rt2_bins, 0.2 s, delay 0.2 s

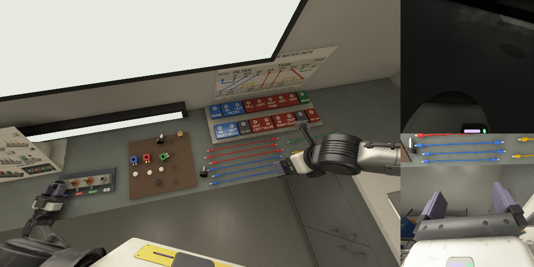R 370 -269 331, 7 5 -100, 52 -85 -1, 94. L 99 694 66, 100 8 -3, -8 100 0, 40. Base. Head 12 69. Camera 215 12 837, 36 8 -93, 21 -98 0

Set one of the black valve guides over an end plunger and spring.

0 128 128 128 128 128 128 0 128 128 128 128 128 128 103 128 128 128 128 128
